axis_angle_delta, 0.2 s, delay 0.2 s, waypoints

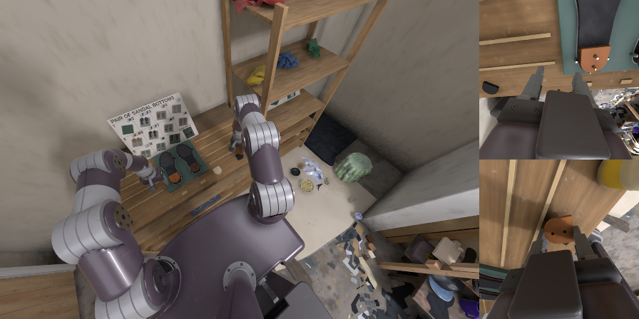R 464 -348 55, 1 -1 -100, -80 -60 0, 53. L 504 143 94, 0 0 -100, -28 -96 0, 58. Base. Camera -2 -24 910, 41 -29 -86, -56 -83 1

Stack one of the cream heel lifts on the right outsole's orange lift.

right position: 1.4 6.1 1.1; rotation: 0.01 0.01 1.00 40.8; gripper: 4.4
left position: -2.4 10.3 -0.5; rotation: 0.02 0.01 -1.00 24.7
base: 0.0 0.0 0.0
